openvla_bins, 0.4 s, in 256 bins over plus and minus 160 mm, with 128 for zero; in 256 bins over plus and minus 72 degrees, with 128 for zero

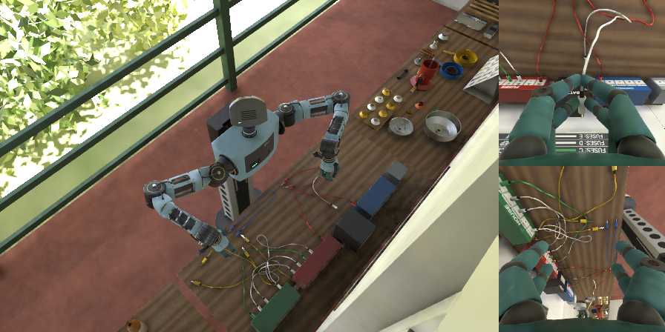R -102 337 1515, 26 37 89, -58 -68 45, 88, tips 19 -52 131, 19 52 131, -19 52 131, -19 -52 131. L 393 49 1730, 18 62 76, 69 -63 35, 0, tips 19 3 132, 19 -7 132, -19 -10 130, -19 11 130. Base. Camera 2594, -5 -53 -85

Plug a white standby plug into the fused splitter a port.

128 128 128 128 128 128 202 128 128 128 128 128 128 128 128 128 128 128 128 133 93 70 109 145 118 0 128 128 128 128 128 128 128 128 128 128 128 128 128 128 128
